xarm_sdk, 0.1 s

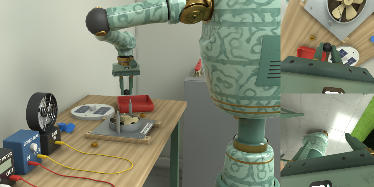R 372 -294 -8, 0 0 -100, 0 -100 0, 110. L 329 405 129, -1 -1 -100, 6 100 -1, 25. Base. Camera -1179 735 545, 93 -24 -27, -25 -97 -1
right.set_servo_cartesian([372.5, -293.7, -8.4, 180.0, 0.0, 0.0])
right.set_gripper_position(850)
left.set_servo_cartesian([328.9, 405.4, 129.0, -179.6, -0.3, 176.3])
left.set_gripper_position(195)
base.move(0.0, 0.0, 0.0)

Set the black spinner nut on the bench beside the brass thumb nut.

right.set_servo_cartesian([372.4, -293.5, -8.6, 180.1, 0.0, 0.0])
left.set_servo_cartesian([351.1, 398.7, 95.5, -179.7, 0.1, 148.3])
left.set_gripper_position(1)
base.move(0.0, 0.1, 0.0)
